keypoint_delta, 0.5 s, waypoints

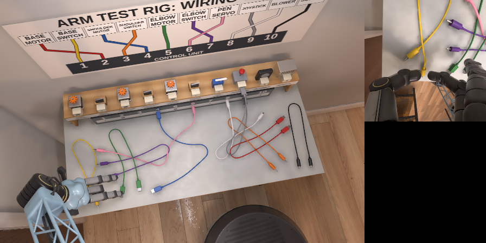R -322 1120 59, 27 96 1, 89 -25 39, 13, tips 0 -21 159, 30 101 174, 0 15 160, -30 100 174. Base. Camera 1157, 0 96 30, 100 0 0

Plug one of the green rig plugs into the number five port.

R505421503484505491514497506t500493499i500523484m500510500r500524483 B500500500
